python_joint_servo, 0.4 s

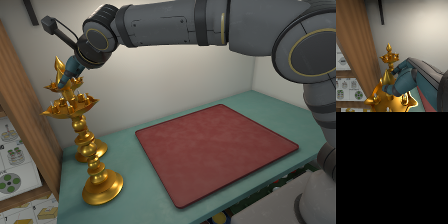R joints -65 26 -24 66 -14 35 91, 501 453 1254, 24 73 -65, 95 -31 0, 16, tips 12 19 104, 12 58 105, 6 38 53. Torso joints 588. Base. Camera -20 394 1378, 82 -33 -47, -42 -90 -10
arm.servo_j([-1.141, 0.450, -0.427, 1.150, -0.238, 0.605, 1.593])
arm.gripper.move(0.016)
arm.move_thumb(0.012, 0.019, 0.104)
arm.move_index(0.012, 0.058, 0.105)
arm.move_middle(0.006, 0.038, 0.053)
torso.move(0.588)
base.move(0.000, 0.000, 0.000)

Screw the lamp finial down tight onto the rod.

arm.servo_j([-1.144, 0.450, -0.430, 1.150, -0.242, 0.606, 1.599])
arm.gripper.move(0.020)
arm.move_thumb(0.012, 0.016, 0.104)
arm.move_index(0.012, 0.060, 0.105)
